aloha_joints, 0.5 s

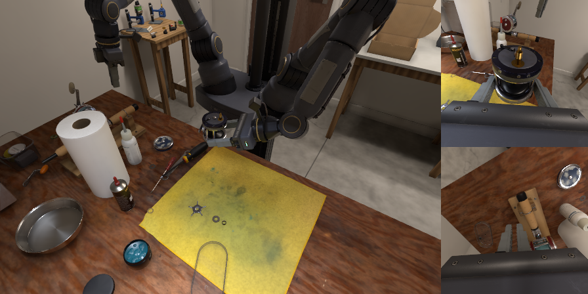R joints -12 17 -11 90 -22 68 28, 487 -270 186, 13 -5 -99, 34 94 0, 8. L joints 26 26 10 114 62 55 42, 459 123 127, 30 -89 -34, -95 -32 0, 69. Torso joints 529. Base. Camera 903 444 594, -60 -41 -69, -56 83 0
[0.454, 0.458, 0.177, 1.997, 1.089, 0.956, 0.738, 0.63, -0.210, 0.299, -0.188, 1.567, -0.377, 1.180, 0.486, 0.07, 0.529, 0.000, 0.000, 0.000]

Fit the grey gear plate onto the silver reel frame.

[0.455, 0.458, 0.178, 1.999, 1.091, 0.957, 0.736, 0.54, -0.209, 0.299, -0.188, 1.566, -0.377, 1.181, 0.485, 0.08, 0.529, 0.003, -0.130, 0.000]
